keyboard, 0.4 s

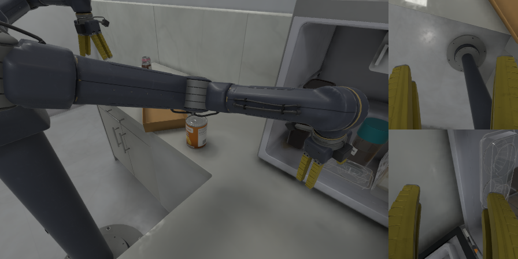R 357 418 379, 32 93 16, 83 -36 43, 92. L -452 258 926, 1 100 0, 90 -1 -43, 110. Camera 553, 0 59 81, 100 0 0

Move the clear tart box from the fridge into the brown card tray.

R> d40 f21 w33 k1 q11 l4 x3 L> a3 w2
